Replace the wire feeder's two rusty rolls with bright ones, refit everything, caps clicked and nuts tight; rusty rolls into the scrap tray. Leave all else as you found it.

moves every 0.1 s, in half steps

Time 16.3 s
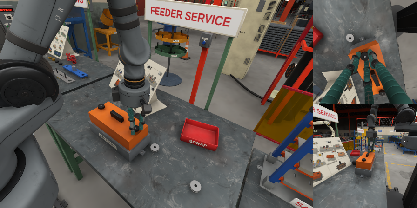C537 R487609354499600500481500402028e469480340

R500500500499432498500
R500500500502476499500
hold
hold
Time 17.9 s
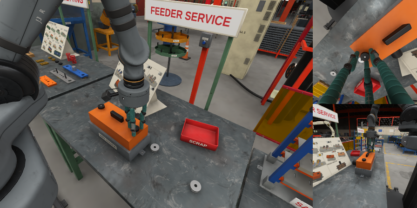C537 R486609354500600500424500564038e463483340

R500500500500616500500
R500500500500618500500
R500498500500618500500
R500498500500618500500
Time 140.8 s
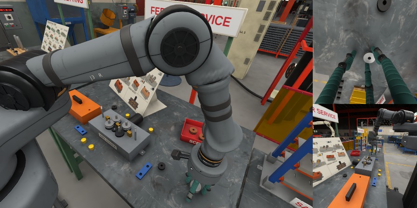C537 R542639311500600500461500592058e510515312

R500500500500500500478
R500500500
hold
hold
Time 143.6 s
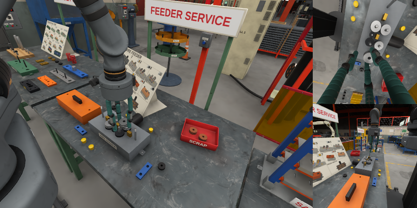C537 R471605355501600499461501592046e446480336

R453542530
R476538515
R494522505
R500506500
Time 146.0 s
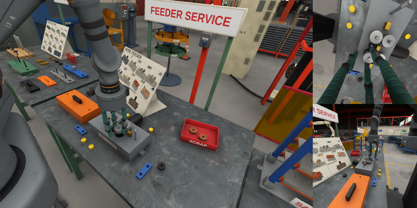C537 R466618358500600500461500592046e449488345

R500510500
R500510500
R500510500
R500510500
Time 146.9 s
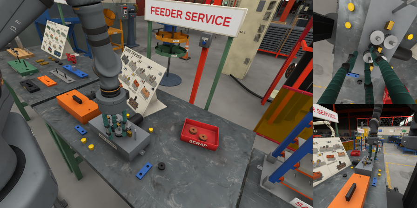C537 R466622358500600500461500592046e451491346

hold
hold
hold
hold
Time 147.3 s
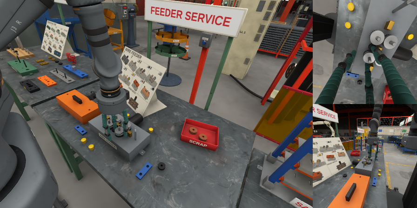C537 R466622358500600500461500592058e452492346

hold
R500486500
R500464500
R488446504500508500492
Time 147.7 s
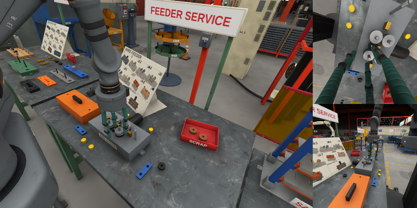C537 R466617358500600500462500593058e450489345

R467440509500524500500
R442456519498538501500
R419486528498548501500
R403508534501552502500
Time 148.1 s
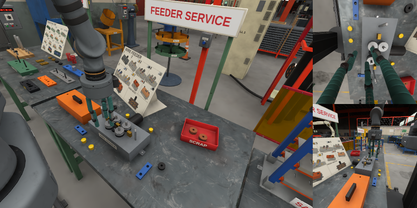C537 R452610363500600500492500600050e436482343

R399518535501554502500e429518515
R401524534501556502500e432522519
R402528533500554500500
R403532534500554500500
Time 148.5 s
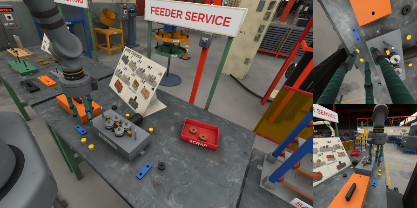C537 R430615370500600499532501595050e421487347

R406534535501554502500e442528533
R423546527503546500500e458532544
R454566515503532500500e482546553
R482572506501520502500
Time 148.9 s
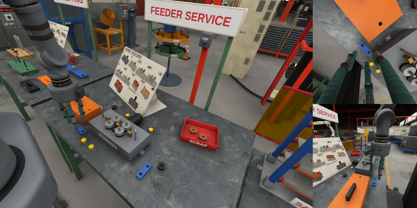C537 R416628375501600499559500581050e412495357

R497558502
R501536502
R502514499
R502502499
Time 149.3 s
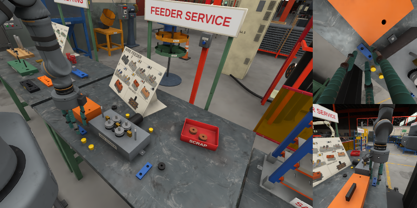C537 R416634375500600500560500580050e413502362

hold
hold
R500512500
R500522500
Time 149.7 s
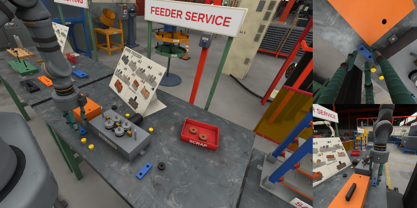C537 R416636375500600500560500580050e413503363

R500524500
R501518502
R500510500
hold
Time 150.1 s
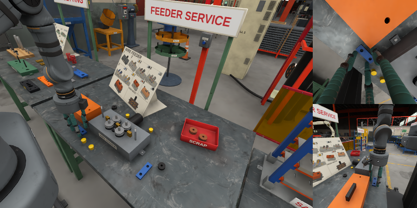C537 R416639375500600500560500580050e414507364

hold
R500500500500500500474
hold
hold
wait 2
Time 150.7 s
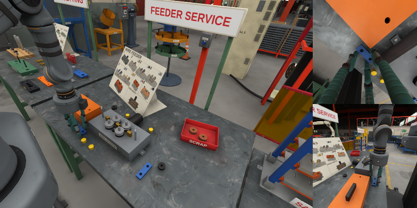C537 R416639375500600500560500580040e414507364

hold
hold
hold
hold
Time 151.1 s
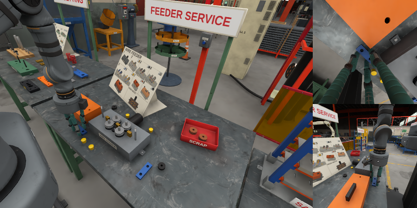C537 R416639375500600500560500580035e414507364

hold
hold
hold
R500478500
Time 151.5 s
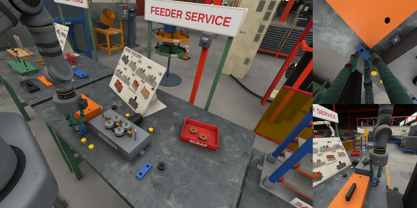C537 R416639375500600500560500580035e414507364

R500452500
R500432500500498500500e496438478
R503422498500492500500e497432470
R517424500498470501500e507440462
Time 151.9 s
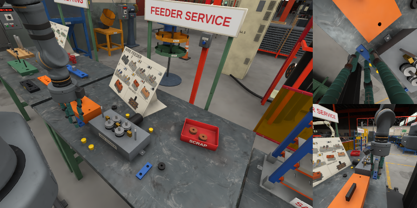C537 R417623375500600501556499583035e412494359

R532434499498448501500
R548444497498440501500
R559450499500438500500
R564454499499436498500
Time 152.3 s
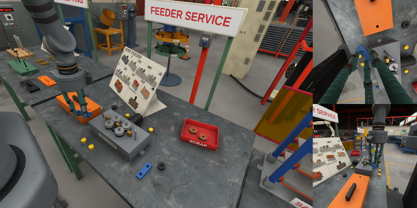C537 R428611375500600501514499599035e418484351

R566456498499436498500
R566462498497438500500
R569470499498438501500
R574486500500438500500
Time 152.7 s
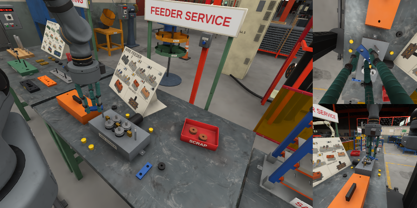C537 R443603374500600500466500594035e427479347

R577502500500438500500
R574518500499438498500
R567530500500440497500
R546538498502450499500
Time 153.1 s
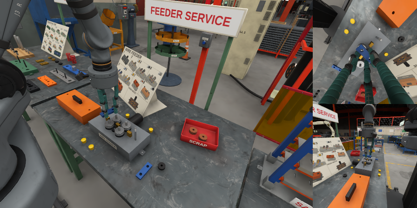C537 R458608374500600500428500570035e440481350

R524538499500464500500
R510524500502482499500
hold
hold
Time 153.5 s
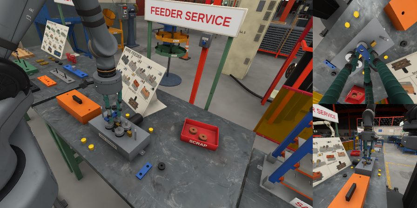C537 R460612374500600500420500561035e446484354

R499498498500500500500
hold
hold
hold
hold
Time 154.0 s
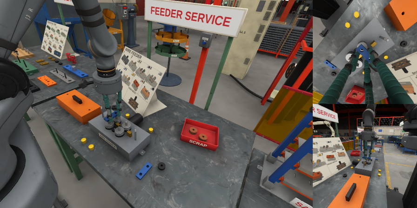C537 R460612374500600500420500561035e445484354

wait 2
R500502500
R500506500
R501510502
R500510500
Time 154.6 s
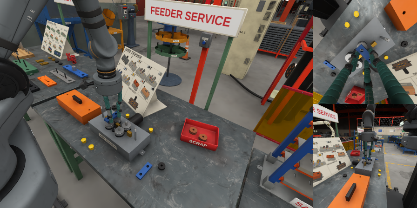C537 R460614374500600500420500561035e446485354

R500510500
R500510500
R500508500
R500508500
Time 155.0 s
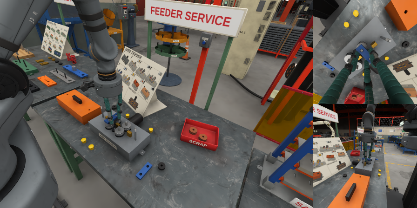C537 R460616374500600500420500561035e447487356

R500510500
R500510500
R500510500
R500508500
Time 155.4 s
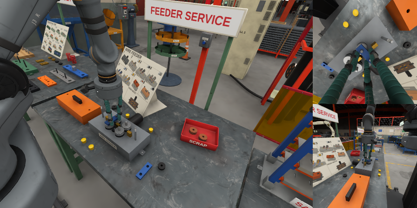C537 R460618374500600500420500561035e448488357

hold
hold
R500500500
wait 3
R500500500500500500515
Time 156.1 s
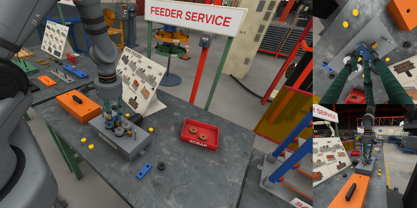C537 R460618374500600500420500561035e448488357

hold
hold
hold
hold
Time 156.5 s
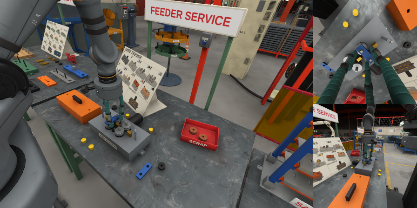C537 R460618374500600500420500561050e448488357

hold
R499492498500500500482
R496472498
R482460493
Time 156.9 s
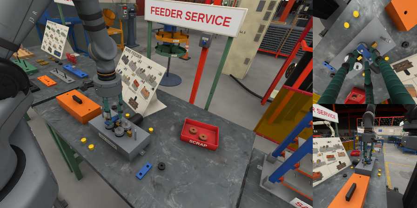C537 R459614374500600501420500561042e447486355

R452466479
R425484466
R413502463e433494480
R414522464e433510487
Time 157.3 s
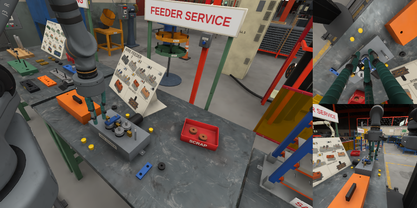C537 R443612367500600501420499560032e435482350

R422546466e449532505
R433564470
R446570478
R462564483
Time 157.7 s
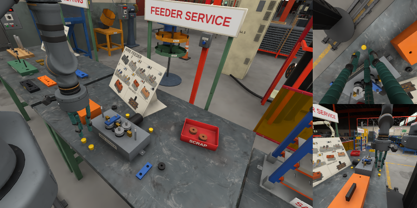C537 R429626361500600500420500561032e427491354

R478552491
R491536494
R499518498
Re486504478
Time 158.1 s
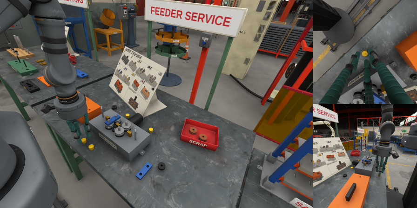C537 R428632360500600500421500561032e427499359

hold
hold
hold
hold
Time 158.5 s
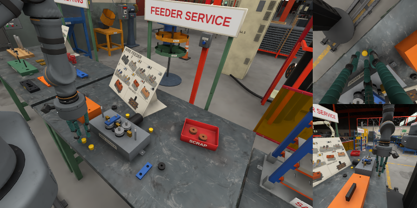C537 R428632360500600500420500561032e426499356

hold
R500512500
R502526503
R502530503
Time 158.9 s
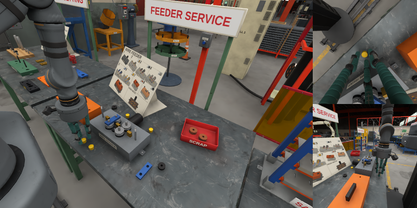C537 R428636360500600500420500561032e427502357

R502526503
R500514500
hold
hold
R500500500500500500477
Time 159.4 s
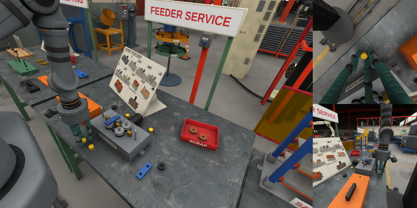C537 R428639360500600500420500561032e427505359

hold
hold
hold
hold
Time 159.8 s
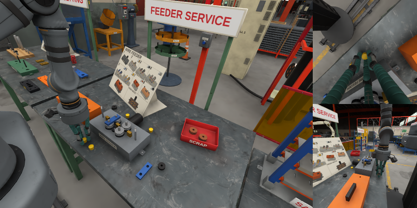C537 R428639360500600500420500561020e427505359

hold
hold
hold
hold
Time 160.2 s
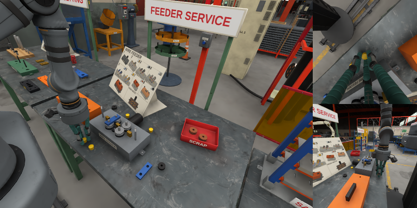C537 R428639360500600500420500561019e427505359

hold
R501482502
R506460501
R516442505
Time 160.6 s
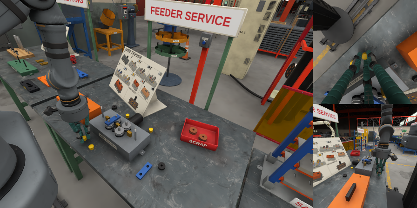C537 R428634361500600500420500561019e427501357

R528434511
R543428518
R556428521e515444464
R564432522e518456464
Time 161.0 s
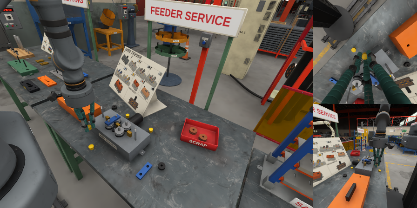C537 R437619364500600501420500561019e429488350

R569440526e519470471
R570454527e529482489
R566474525e533496501
R549500519e534508512
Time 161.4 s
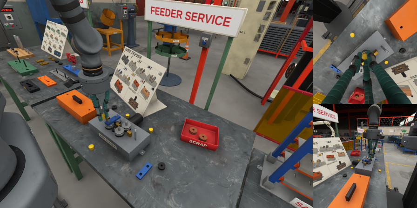C537 R452609370500600500420500561019e434483346

R527520510e525518517
R511518504e513512510
Re501504502
hold
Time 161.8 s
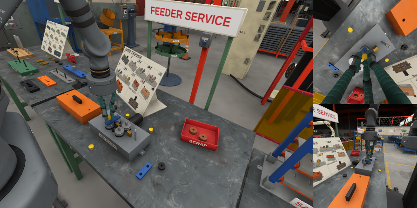C537 R455612371500600500420500561019e438486349

hold
hold
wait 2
R500502500
hold
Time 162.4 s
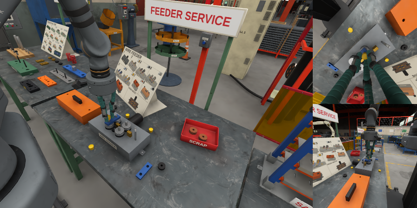C537 R455612371500600500420500561019e437486349

R500506500
R502508499
R500510500
R500510500
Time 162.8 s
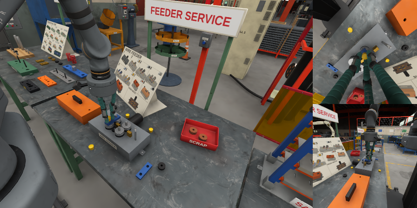C537 R455613371500600500420500561019e438487349

R500510500
R500510500
R500510500
R500510500
